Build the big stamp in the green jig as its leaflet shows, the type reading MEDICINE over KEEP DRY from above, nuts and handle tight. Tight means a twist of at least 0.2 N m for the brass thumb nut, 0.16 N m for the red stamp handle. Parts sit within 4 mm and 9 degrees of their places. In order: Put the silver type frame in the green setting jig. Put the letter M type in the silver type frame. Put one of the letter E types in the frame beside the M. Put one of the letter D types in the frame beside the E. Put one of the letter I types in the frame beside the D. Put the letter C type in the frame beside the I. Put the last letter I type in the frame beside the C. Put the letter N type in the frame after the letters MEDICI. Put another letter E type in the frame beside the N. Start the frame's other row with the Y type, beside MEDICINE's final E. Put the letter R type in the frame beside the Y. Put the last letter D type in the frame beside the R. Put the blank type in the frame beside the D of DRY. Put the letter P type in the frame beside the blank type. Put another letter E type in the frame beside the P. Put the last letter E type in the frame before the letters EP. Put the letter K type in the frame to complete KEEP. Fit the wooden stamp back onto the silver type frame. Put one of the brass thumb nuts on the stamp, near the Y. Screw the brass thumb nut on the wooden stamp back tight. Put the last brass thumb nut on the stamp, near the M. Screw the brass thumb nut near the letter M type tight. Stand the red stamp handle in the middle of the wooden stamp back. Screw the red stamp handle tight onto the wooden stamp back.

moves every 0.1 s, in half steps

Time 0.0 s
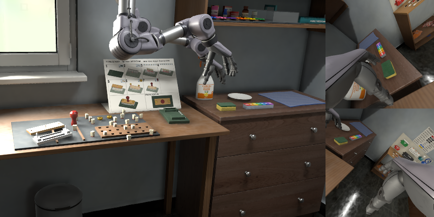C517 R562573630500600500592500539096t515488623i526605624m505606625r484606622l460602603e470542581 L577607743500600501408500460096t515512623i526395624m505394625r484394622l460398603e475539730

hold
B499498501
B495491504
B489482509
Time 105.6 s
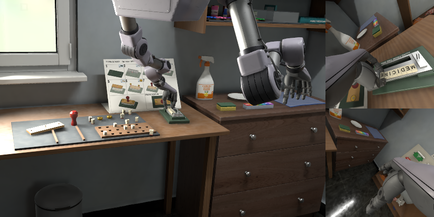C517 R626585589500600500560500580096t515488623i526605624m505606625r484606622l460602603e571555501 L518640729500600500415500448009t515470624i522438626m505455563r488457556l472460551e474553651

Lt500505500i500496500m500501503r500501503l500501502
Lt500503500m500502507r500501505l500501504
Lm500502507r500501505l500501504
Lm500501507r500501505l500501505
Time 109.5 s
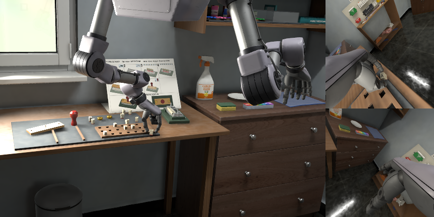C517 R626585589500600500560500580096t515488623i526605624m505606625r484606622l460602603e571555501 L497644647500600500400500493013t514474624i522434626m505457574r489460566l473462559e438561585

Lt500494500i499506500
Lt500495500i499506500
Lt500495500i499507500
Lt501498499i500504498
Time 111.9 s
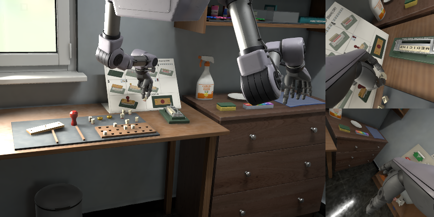C517 R626585589500600500560500580096t515488623i526605624m505606625r484606622l460602603e571555501 L485626726488598483463480409005t514468624i521441626m505455563r488457556l472460551e452560638

L491498570498472504500
L493502540499482503500
hold
hold
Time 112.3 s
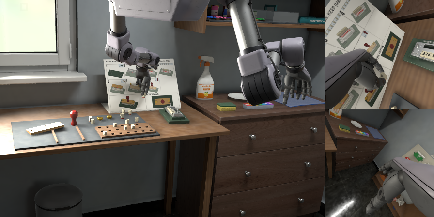C517 R626585589500600500560500580096t515488623i526605624m505606625r484606622l460602603e571555501 L483626737489597480478478405005t514468624i521441626m505455563r488457556l472460551e458556647

hold
hold
L501500502 B498502497
B495507489
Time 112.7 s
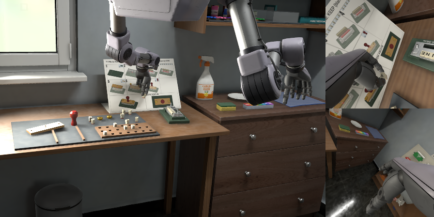C517 R626585589500600500560500580096t515488623i526605624m505606625r484606622l460602603e570555501 L484626737489598481477479405005t514468624i521441626m505455563r488457556l472460551e458556647

Lt504488497 B490514478
B484522467
B479529457
B475536447
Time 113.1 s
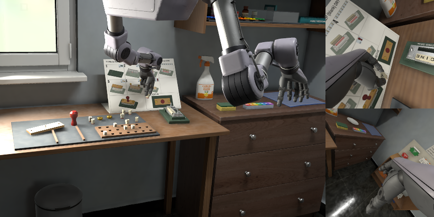C517 R619585579500600500566500575096t515488623i526605624m505606625r484606622l460602603e553555495 L488626737487598482470479407005t515468624i521441626m505455563r488457556l472460551e455556651

B472541439
B469546432
B468548429
B467551424
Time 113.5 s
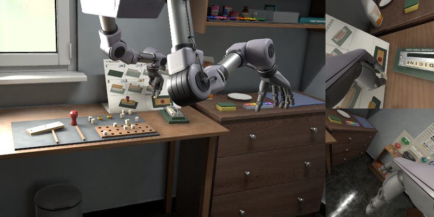C517 R593585555500600500581500558096t515488623i526605624m505606625r484606622l460602603e515555487 L500626738484597485450479416005t515468624i521441626m505455563r488457556l472460551e450556660

B466552423
B466553422
B467550426
L503498501 B468548428
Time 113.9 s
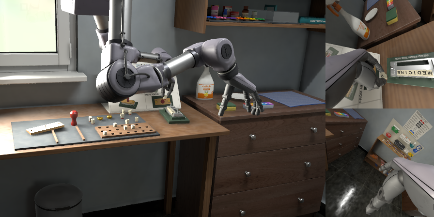C517 R561585536500600500593500538096t515488623i526605624m505606625r484606622l460602603e469555488 L514626736480597489432479430005t515468624i521441626m505455563r488457556l472460551e447556672

B471543435
Lt501488497 B474539441
B478533451
B481527459
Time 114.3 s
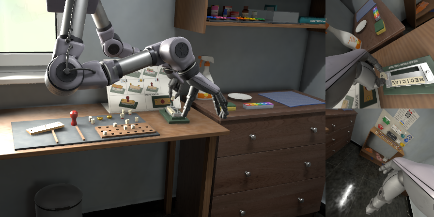C517 R536585528500600500598500522096t515488623i526605624m505606625r484606622l460602603e435555497 L523626733479597493421479442005t514468624i521441626m505455563r488457556l472460551e446556681

B486519470
B491511482
B497504493
hold
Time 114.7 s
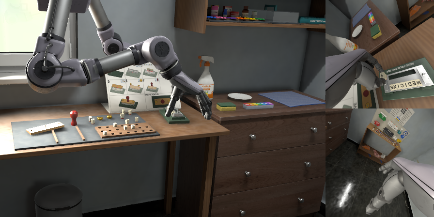C517 R524585525500600500599500514096t515488623i526605624m505606625r484606622l460602603e423555501 L527626730479597494417479449005t514468624i521441626m505455563r488457556l472460551e446556685

hold
Lt504488496
hold
hold
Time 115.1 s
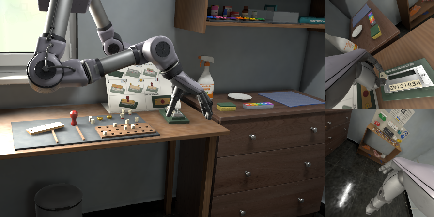C517 R525585525500600500599500514096t515488623i526605624m505606625r484606622l460602603e424555501 L527626730479598494417479448005t515468624i522441626m505455563r488457556l472460551e446556685

hold
L498528501
L497552499
L499548498
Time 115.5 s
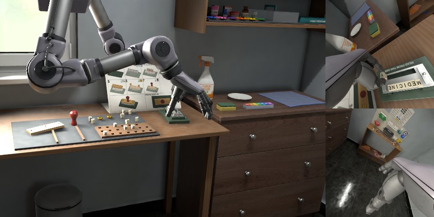C517 R524585525500600500599500514096t515488623i526605624m505606625r484606622l460602603e424555501 L527630731478597494417479448005t515468624i521441626m505455563r488457556l472460551e448556684

L500532500
L500522500
L499520498
L500514500
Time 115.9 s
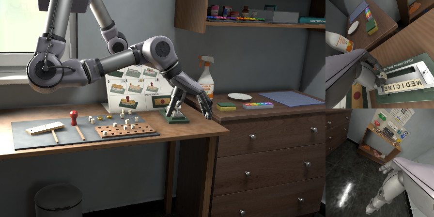C517 R524585525500600500599500514096t515488623i526605624m505606625r484606622l460602603e424555501 L526637730479597494417479448005t515468624i521441626m505455563r488457556l472460551e452555683

Lt502489497
L504500502502502496500
L504502502503502491500
L497504499506500480500
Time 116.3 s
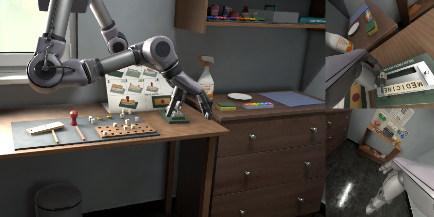C517 R525585525500600500599500514096t515488623i526605624m505606625r484606622l460602603e424555501 L527639731482598495416482449005t515468624i521441626m505455563r488457556l472460551e451555683

L490506499507498471500
L487508499507500474500
L489506502503500483500
L494502506502500492500
